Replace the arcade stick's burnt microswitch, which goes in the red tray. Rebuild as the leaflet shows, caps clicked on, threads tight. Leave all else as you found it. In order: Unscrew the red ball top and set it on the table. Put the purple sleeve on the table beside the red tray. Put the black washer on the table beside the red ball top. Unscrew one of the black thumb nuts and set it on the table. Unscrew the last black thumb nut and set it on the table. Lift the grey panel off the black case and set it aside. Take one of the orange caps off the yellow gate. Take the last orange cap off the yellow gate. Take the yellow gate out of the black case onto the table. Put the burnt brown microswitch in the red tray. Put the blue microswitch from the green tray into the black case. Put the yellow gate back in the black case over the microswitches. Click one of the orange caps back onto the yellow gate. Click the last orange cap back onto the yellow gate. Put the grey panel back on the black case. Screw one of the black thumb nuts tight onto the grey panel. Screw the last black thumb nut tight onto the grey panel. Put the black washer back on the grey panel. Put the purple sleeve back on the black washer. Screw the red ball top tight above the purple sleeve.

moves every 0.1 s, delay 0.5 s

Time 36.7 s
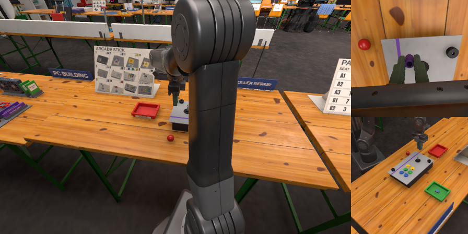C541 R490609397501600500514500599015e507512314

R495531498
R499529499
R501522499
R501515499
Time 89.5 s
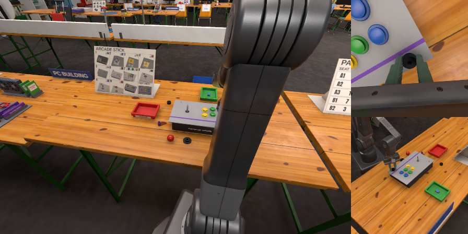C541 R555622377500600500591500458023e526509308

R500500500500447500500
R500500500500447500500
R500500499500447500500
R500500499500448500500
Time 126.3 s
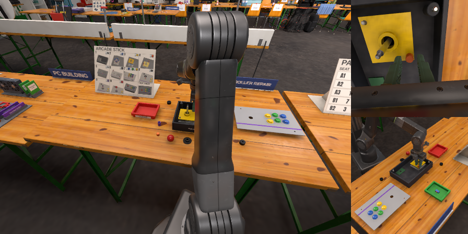C541 R521626410500600500517500598027e515518332

hold
hold
hold
hold
hold
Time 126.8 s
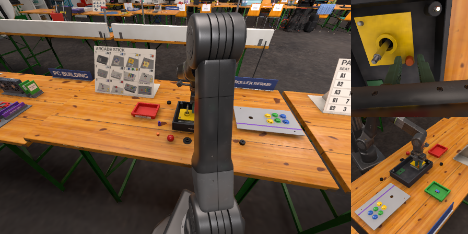C541 R521628410500600500517500598027e515519332

R501496499
R501492499
R501485499
R502482499
R511476503
R521472508
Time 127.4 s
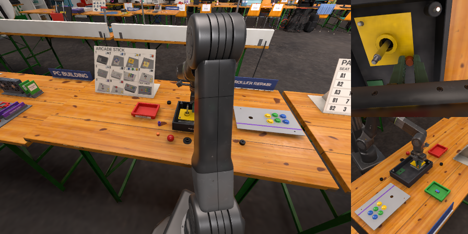C541 R521628410500600500517500598014e515519332

R535480513
R546492518
R551499521
R551500521
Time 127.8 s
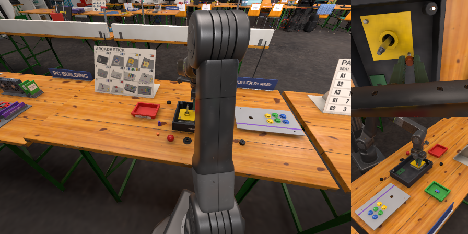C541 R523620411500600500517500598014e516517329

R550499521
R550500520
R546503518
R540508516
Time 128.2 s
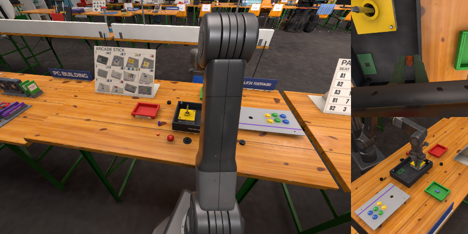C541 R541615418500600500517500598014e523520335

R526519510
R512529504
R503532501
R500532499
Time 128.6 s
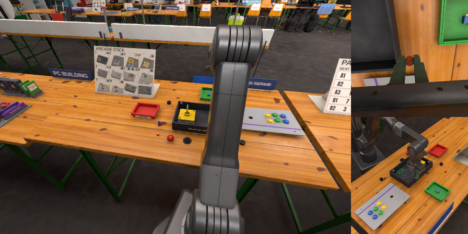C541 R562616428500600499517501598014e532528345

R499525499
R499517499
R500512499
R500511499501500500515
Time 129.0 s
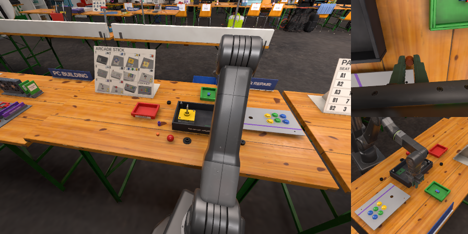C541 R570627431500600500517500598014e536534351

R500506499500500500513
R500501499500500500500
hold
hold
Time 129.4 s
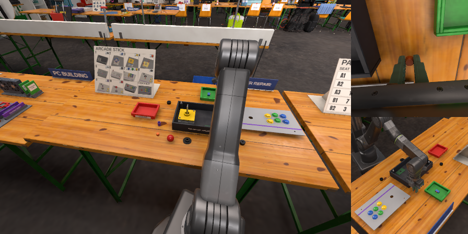C541 R569636431500600500517500598014e537536354

hold
hold
hold
R500488499
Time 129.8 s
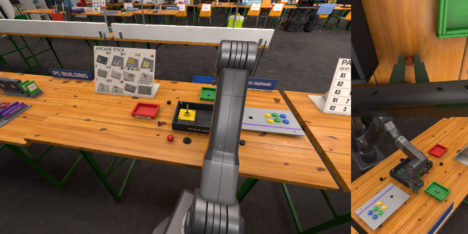C541 R569638431500600500517500598027e537537355

R499475499
R498463498
R495458496500500500519
R484459491
R471464486
R461474481
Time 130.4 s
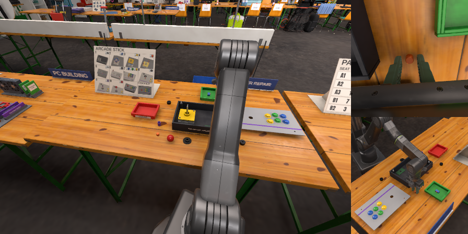C541 R569633431500600500517500598027e536535353

R456484478
R454489477
R453489477
R453489477
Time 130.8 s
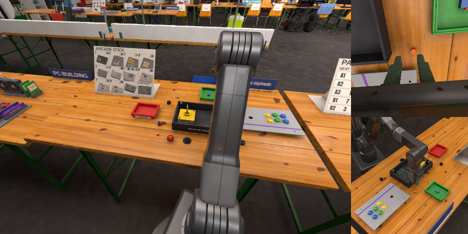C541 R562616427500600500517500598044e532527344

R454490477
R454490477
R454490477
R458493478
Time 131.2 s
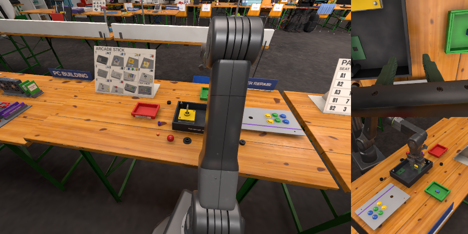C541 R542610418500600500517500598046e523519333

R465498482
R478507488
R489515494
R496511497
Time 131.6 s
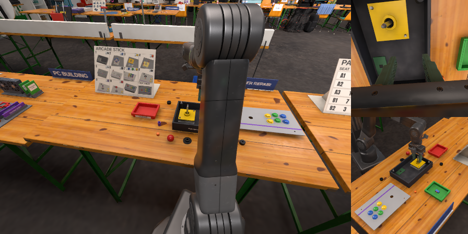C541 R522606408501600500517500598046e516514322

R500503499
hold
hold
R501510499
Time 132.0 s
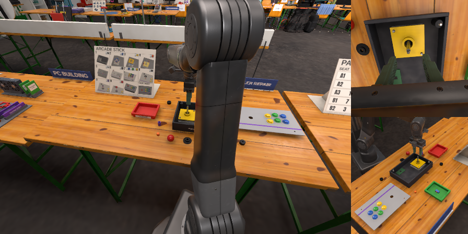C541 R511608403500600500517500598046e513512318

R501520499
R500525500
R500525500
R501524499
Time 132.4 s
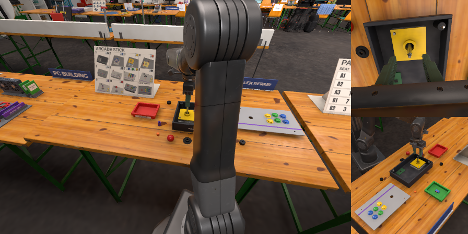C541 R511609403500600500517500598046e513513318

R501520499
R500516498
R500512499
R501506499
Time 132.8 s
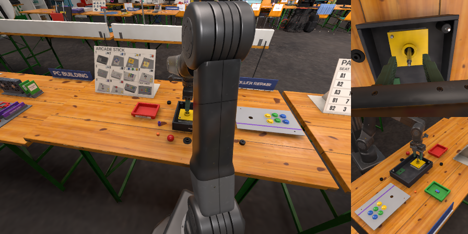C541 R511620403500600500517500598046e512514323

hold
hold
R500499499500500500477
hold
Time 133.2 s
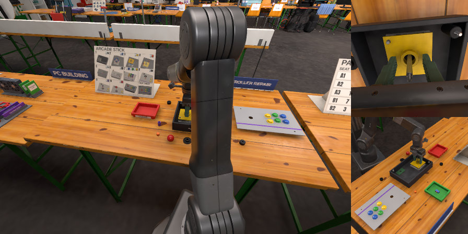C541 R511627403500600500517500598046e511516327

hold
hold
hold
hold
R500493499
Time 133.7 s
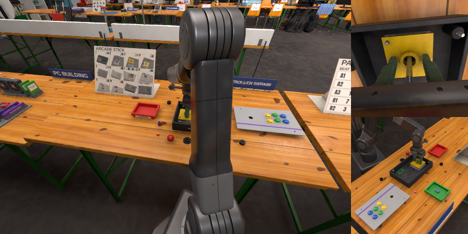C541 R511628403500600500517500598044e511516327

R500487499
R501479499
R501474499
R501470499
R500469499
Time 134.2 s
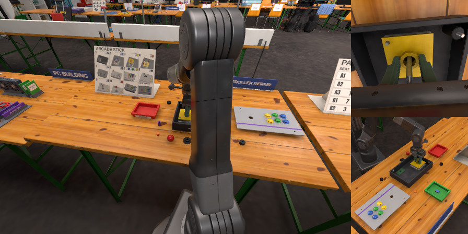C541 R511627403500600500517500598033e511516326

R500470501
R501473506
R501483519
R501494534
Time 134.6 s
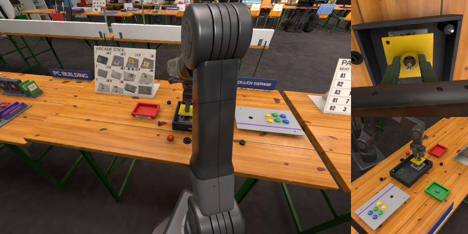C541 R511617403500600500517500598033e513514321

R501501546
R501503552
R501507553
R502512551
